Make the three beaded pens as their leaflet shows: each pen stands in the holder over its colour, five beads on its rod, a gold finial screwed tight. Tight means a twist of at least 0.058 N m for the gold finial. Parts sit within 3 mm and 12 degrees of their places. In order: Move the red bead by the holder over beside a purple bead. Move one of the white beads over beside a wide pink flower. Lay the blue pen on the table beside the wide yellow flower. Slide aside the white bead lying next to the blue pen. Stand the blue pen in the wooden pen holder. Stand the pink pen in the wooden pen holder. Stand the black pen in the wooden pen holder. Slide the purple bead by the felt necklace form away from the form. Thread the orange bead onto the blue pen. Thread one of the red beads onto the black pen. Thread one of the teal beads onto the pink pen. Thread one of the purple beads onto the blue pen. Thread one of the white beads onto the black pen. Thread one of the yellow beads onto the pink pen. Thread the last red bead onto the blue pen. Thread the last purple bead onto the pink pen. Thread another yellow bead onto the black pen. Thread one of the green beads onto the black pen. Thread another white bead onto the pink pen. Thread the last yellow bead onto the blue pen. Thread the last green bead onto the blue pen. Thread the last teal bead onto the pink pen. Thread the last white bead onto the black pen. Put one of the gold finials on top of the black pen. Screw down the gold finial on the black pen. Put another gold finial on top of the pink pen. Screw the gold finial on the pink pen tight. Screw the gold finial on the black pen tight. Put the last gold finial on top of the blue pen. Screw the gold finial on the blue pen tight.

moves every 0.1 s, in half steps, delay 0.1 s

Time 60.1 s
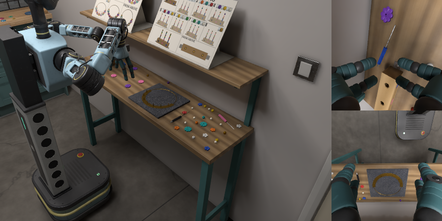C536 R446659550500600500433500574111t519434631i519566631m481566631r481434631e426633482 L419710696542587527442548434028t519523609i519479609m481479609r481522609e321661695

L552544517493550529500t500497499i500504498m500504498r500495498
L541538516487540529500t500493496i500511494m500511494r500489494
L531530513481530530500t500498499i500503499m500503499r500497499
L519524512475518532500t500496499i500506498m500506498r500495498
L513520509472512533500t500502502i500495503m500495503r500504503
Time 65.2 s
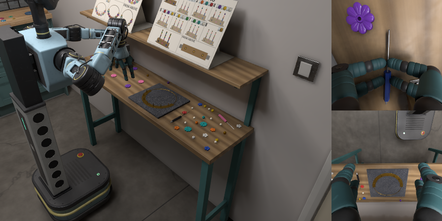C536 R446659550500600500433500574111t519434631i519566631m481566631r481434631e426633482 L428728700506599490413500451000t519506609i519492609m481488609r481513609e353663683

Lt500499498i500503497m500505497r500495497
hold
Lt500498498i500503497m500506498r500494498
hold
hold
hold
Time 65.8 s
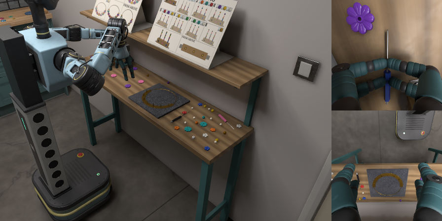C536 R446659550500600500433500574111t519434631i519566631m481566631r481434631e426633482 L428728700506599490413500451000t519506608i519493608m481491608r481510608e353663683

hold
hold
L496498500500502500500t500501499i500500499m500500499r500500499
L496496500t500507500i500494500m500495500r500504500
L498496500t500510501i500490501m500491501r500507501
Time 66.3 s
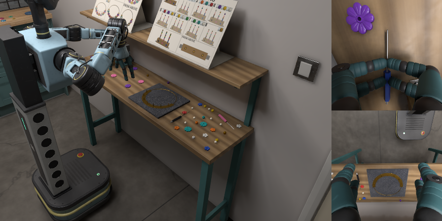C536 R446659550500600500433500574111t519434631i519566631m481566631r481434631e426633482 L428728700505599490413500452000t519508608i519492608m481490608r481511608e353663683

L498496500t500510501m500492501r500507501
Li500494501
Li500497500
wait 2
Lt500495500i500505500m500505500r500495500
hold
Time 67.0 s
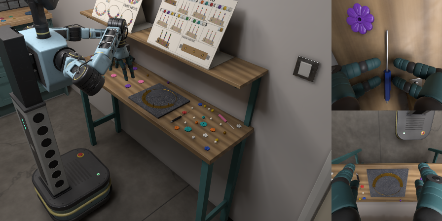C536 R446659550500600500433500574111t519434631i519566631m481566631r481434631e426633482 L428728700505599490412500452019t519518609i519483609m481483609r481518609e353663683

Lt500495500i500505500m500505500r500495500
Lt500495500i500505500m500505500r500495500
Lt500495500i500505500m500505500r500495500
Lt500495500i500505500m500505500r500495500
Lt500495500i500505500m500501500r500499500
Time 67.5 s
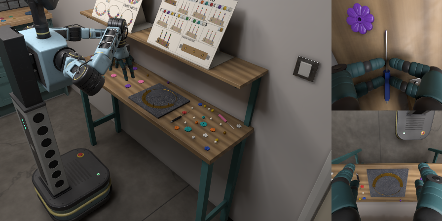C536 R446659550500600500433500574111t519434631i519566631m481566631r481434631e426633482 L428728700505599490412500452004t519510609i519490609m481489609r481511609e353663683

Lt500499499i500501499m500502498r500498498
Lt500499498i500503497m500505496r500496496
hold
Lt500497498i500504497m500506497r500494497
Lm500506497
Li500504498r500493497
Lt500497499m500507496r500493496
Lt500497498i500505497m500508495r500492495
hold
Lt500496497i500506496m500509494r500491494
Li500507495m500509493
Lm500510493r500490493
Lt500495497i500508495
Lt500495496i500508494m500511492r500489492
hold
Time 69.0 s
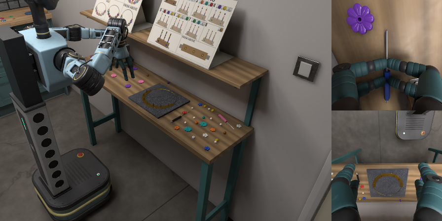C536 R446659550500600500433500574111t519434631i519566631m481566631r481434631e426633482 L428728700505599490412500452000t519505608i519495608m481491609r481509609e353663683

Lt500494496i500509493m500512491r500488491
Lt500494495i500509492m500512490
Li500510492m500513490r500487490
Lt500494495m500513490
Lt500493495i500511491m500514489r500486489
Lm500514488r500486488
Lt500493494i500512490m500515488
Lt500492494m500515487r500485487
Lt500492493i500512489
Li500513489m500516486r500484486
Lt500491493i500513488
Li500514488m500516485r500483485
hold
hold
Lr500484485
hold
hold
hold
hold
hold
Lr500484486
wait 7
L498492500498500498500
L498482500
L498472500
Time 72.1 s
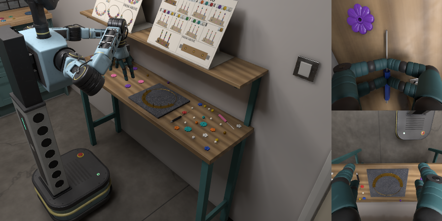C536 R446660550499600500433500574111t519434631i519566631m481566631r481434631e426633482 L429727700506599489412500452000t519505607i519495607m481492609r481508609e353662683

L496466500
L496474500
hold
hold
hold
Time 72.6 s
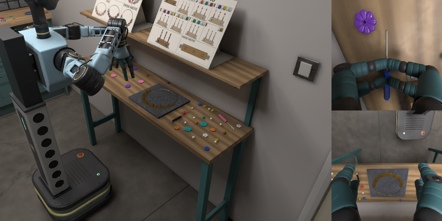C536 R446659550500600500433500574111t519434631i519566631m481566631r481434631e426633482 L428722700506599489412500452000t519505607i519495607m481492609r481508609e352661684

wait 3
L496498498
Lr500484485
hold
hold
L494490497509498487500
L489480493521496476500
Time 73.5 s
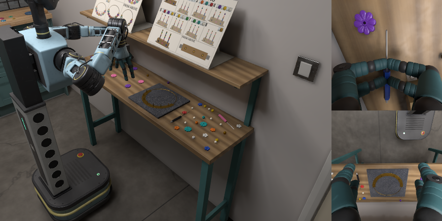C536 R446659550500600500433500574111t519434631i519566631m481566631r481434631e426633482 L428722700506599489412500452000t519505607i519495607m481492609r481508609e352661684

L483472490528496467500
L479470488528496463500
L481468486526498460500
L483470486524498460500
L486470484522500460500
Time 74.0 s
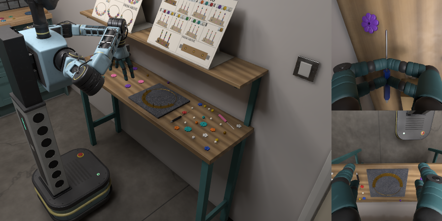C536 R446659550499600500433499574111t519434631i519566631m481566631r481434631e426633482 L426717699527596507417527452000t519505607i519495607m481492609r481508609e335660692

L483470486522500460500
L483468486520500458500
L483468486521500456500
L483470486519500456500
L483468486517500455500
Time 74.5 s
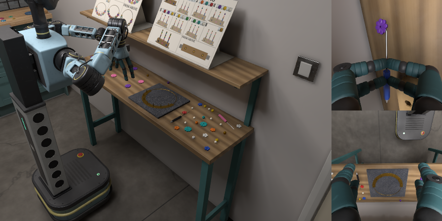C536 R446659550499600500433499574111t519434631i519566631m481566631r481434631e426633482 L424710696556580523431560459000t519505607i519495607m481492609r481508609e316661696

L481470490513498455500
L479470492506496456500
L476472498498492460500
L473474505488490463500
L471476511482486464500
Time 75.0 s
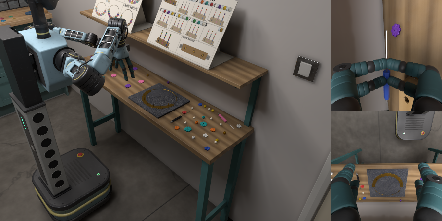C536 R446659550499600500433499574111t519434631i519566631m481566631r481434631e426633482 L420704695576558529454580461000t519505607i519495607m481492609r481508609e303664694

L468476515475486465500
L466476515473486467500
L466476515471486467500e444502482
L469478513469486467500e445528472
L468478515469488467500e443544464
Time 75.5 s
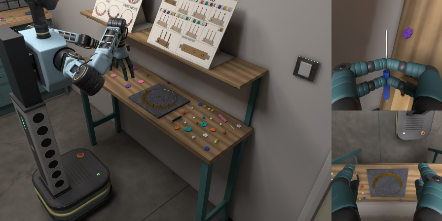C536 R446659550499600500433500574111t519434631i519566631m481566631r481434631e426633482 L415698698585544528478579443000t519505607i519495607m481492609r481508609e291664691

L466478517467488466500e444550458
L464476518467488468500e448544456
L464476518467488468500e452536459
L464476518467490468500m500517485e456530459
L466478519465492468500e460528460
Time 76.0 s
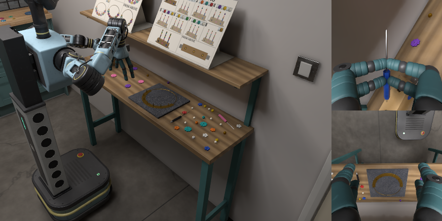C536 R446659550499600500433500574111t519434631i519566631m481566631r481434631e426633482 L409694700591532526498567426000t519505607i519495607m481492609r481509610e282671684

L466478519465492468500e464528460
L466478519463492468500e466528460
L466478517463494470500e470526461
L466476517463496470500e472520463
L466476517461496470500e473514467
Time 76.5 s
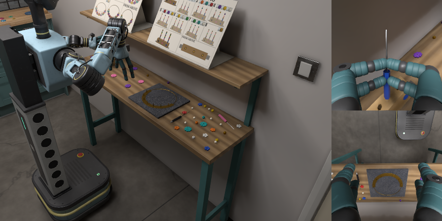C536 R446659550499600500433500574111t519434631i519566631m481566631r481434631e426633482 L401689704596517524515541410000t519505607i519495607m481492609r481509610e273676675

L464476518461498470500m500517484e474500475
L464478518461498472500
L466478519461500472500
L468478515460500474500e480466500
L477484510472500481500e486476501
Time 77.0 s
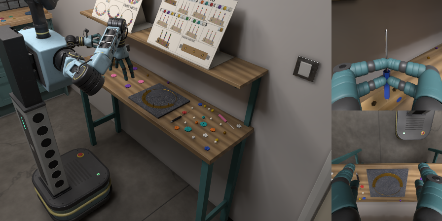C536 R446659550500600500433500574111t519434631i519566631m481566631r481434631e426633482 L395684708597505522521514403000t519505607i519495607m481492609r481508609e269674672

L487490505e492492497
L496496502494500495500e498500498
Le500504498
hold
hold
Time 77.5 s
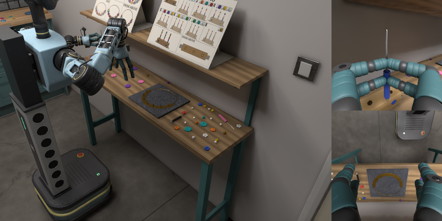C536 R446659550500600500433500574111t519434631i519566631m481566631r481434631e426633482 L393682709598500522522499402000t519505607i519495607m481492610r481508609e267671672

L498498498
hold
hold
hold
hold
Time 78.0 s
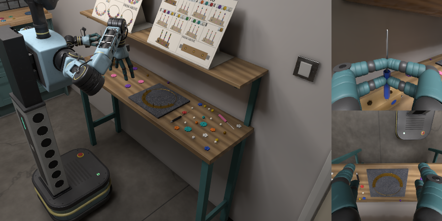C536 R446659550500600500433500574111t519434631i519566631m481566631r481434631e426633482 L393682709598499522522499402000t519505607i519495607m481492610r481508609e267671672

hold
Lr500484486
hold
hold
hold
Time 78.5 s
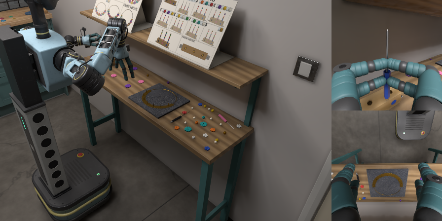C536 R446659550500600500433500574111t519434631i519566631m481566631r481434631e426633482 L393682709598499522522499402000t519505607i519495607m481492610r481508608e267671672

hold
hold
hold
hold
Lm500515486r500489492
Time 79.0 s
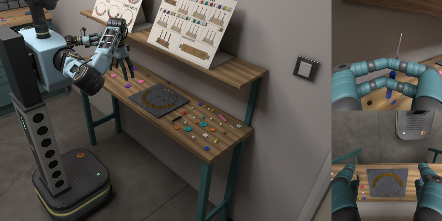C536 R446659550500600500433500574111t519434631i519566631m481566631r481434631e426633482 L393682709598499522522499402000t519505607i519495607m481494608r481504605e267671672

hold
hold
hold
hold
L518512500
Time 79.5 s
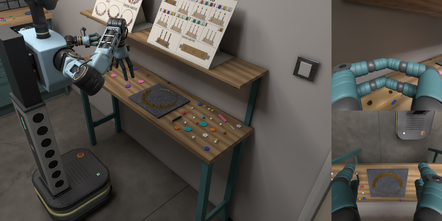C536 R446659550500600500433500574111t519434631i519566631m481566631r481434631e426633482 L393682709598499522522499402000t519505607i519495607m481494609r481504605e267671672

L540524500502500498500
L557532498502502496500
L563534496502502496500
L555534496
L545534495500500498500
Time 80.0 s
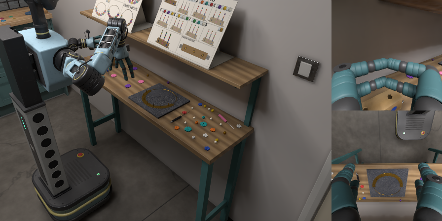C536 R446659550500600500433500574111t519434631i519566631m481566631r481434631e426633482 L401687709598497521521500402000t519505607i519495607m481494609r481504605e276681674

L529532495500500498500
L517530496
hold
L500510498
hold
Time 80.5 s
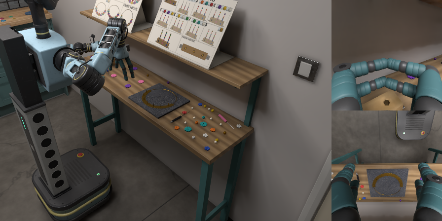C536 R446659550500600500433500574111t519434631i519566631m481566631r481434631e426633482 L407693709598496521521500402000t519505607i519495607m481494609r481504605e281686674

hold
hold
L496518478494496523500
L492538457489494547500t500497496i500507493m500508491r500495496
L486554438483490565500t500509500i500493499m500494498r500508502e496538459
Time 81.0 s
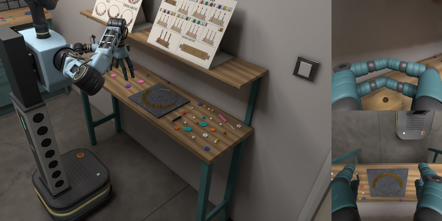C536 R446659550500600500433500574111t519434631i519566631m481566631r481434631e426633482 L407697706597507523523500403000t519505607i519495607m481494609r481504605e280688671

L483558432483490573500t500514502i500484502m500484501r500516504
L483556432480488574500t500512502i500483502m500484501r500517504
L483556432478488574500t500511502r500514503
L483556430476488574500i500493501
L483550434477488570500t500504500
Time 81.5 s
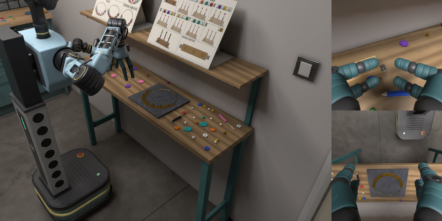C536 R446659550500600500433500574111t519434631i519566631m481566631r481434631e426633482 L403710692579556525531499405027t519522609i519478609m481478609r481522609e285694669

L487534450483492552500
hold
hold
hold
L498500500
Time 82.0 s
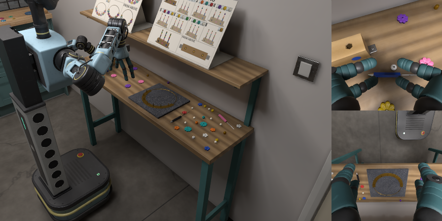C536 R446659550500600500433500574111t519434631i519566631m481566631r481434631e426633482 L401715686563574523534500406030t519523609i519477609m481477609r481523609e293696672

hold
hold
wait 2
L500500500
L500500500
hold
